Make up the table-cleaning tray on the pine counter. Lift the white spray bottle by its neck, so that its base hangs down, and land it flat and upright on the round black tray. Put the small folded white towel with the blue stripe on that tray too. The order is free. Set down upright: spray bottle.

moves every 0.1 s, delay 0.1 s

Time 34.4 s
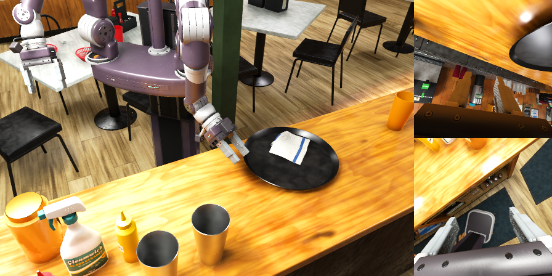C539 R370637482515592463401515495094e391533538 L525674437562555444565505576043e492576459

L454494467498508498500
L453494468498508498500
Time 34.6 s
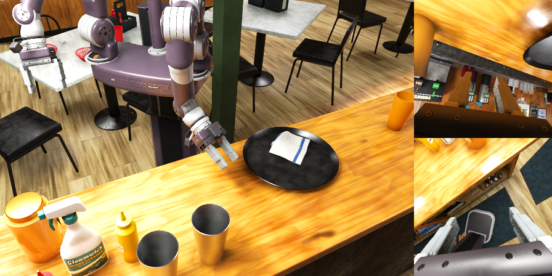C539 R370637482515592463401515495094e391533538 L512673428559553439570504571043e477575459

L452494469497508498500
L451494470497508498500
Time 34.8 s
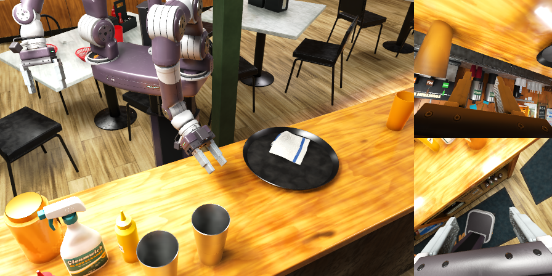C539 R370637482515592463401515495094e391533538 L504672423557551436573505568043e473574459

L450495472498508498500
L450495474498508499500
